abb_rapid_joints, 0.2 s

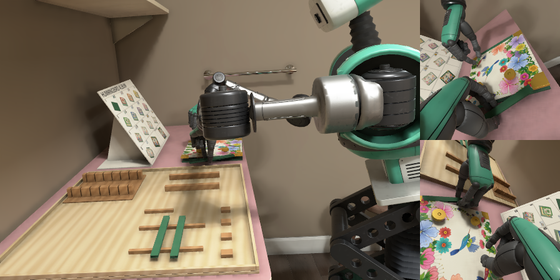R joints 62 38 -17 75 79 -90 -58, 626 -276 64, 10 6 -99, 34 93 9, 4, tips 15 33 124, 16 61 126, 7 43 74, -10 41 66, -21 39 60. L joints 102 16 -96 87 74 -42 20, 557 -136 25, 5 -8 -100, -53 85 -9, 16, tips 15 -30 124, 24 -60 125, 6 -61 126, -10 -42 58, -21 -41 53. Torso joints 144. Base. Camera 183 928 385, 31 -91 -26, -95 -31 -7
T_ROB_R: MoveAbsJ [62.5,38.0,-17.5,75.2,78.8,-90.4,-58.2], vmax, fine, tool0;
T_ROB_R: g_MoveTo 4.2;
T_ROB_R: Set_thumb [15.1,32.8,124.4];
T_ROB_R: Set_index [15.9,60.9,125.7];
T_ROB_R: Set_middle [6.6,43.1,73.8];
T_ROB_R: Set_ring [-9.5,40.5,66.1];
T_ROB_R: Set_little [-21.2,39.5,59.9];
T_ROB_L: MoveAbsJ [102.4,16.1,-96.5,87.1,74.4,-41.9,19.8], vmax, fine, tool0;
T_ROB_L: g_MoveTo 15.6;
T_ROB_L: Set_thumb [14.7,-29.9,124.5];
T_ROB_L: Set_index [23.6,-60.2,125.4];
T_ROB_L: Set_middle [5.7,-60.9,125.6];
T_ROB_L: Set_ring [-9.8,-42.3,58.0];
T_ROB_L: Set_little [-21.3,-40.7,52.7];
Set_torso [143.9];
Set_base [0.0,0.0,0.0];

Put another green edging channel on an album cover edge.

T_ROB_R: MoveAbsJ [59.6,40.6,-15.6,79.2,76.5,-87.6,-49.8], vmax, fine, tool0;
T_ROB_R: g_MoveTo 4.0;
T_ROB_R: Set_thumb [15.0,32.7,124.4];
T_ROB_R: Set_index [15.8,61.0,125.7];
T_ROB_R: Set_middle [6.6,43.1,73.9];
T_ROB_R: Set_ring [-9.5,40.6,65.7];
T_ROB_R: Set_little [-21.1,39.5,60.0];
T_ROB_L: MoveAbsJ [99.6,20.7,-95.9,91.6,66.7,-34.3,23.4], vmax, fine, tool0;
T_ROB_L: g_MoveTo 21.0;
T_ROB_L: Set_thumb [14.7,-28.6,124.5];
T_ROB_L: Set_index [23.6,-64.3,125.4];
T_ROB_L: Set_middle [5.9,-64.3,125.5];
T_ROB_L: Set_ring [-9.9,-42.4,58.0];
T_ROB_L: Set_little [-21.0,-40.6,52.7];
Set_base [0.0,0.1,0.0];
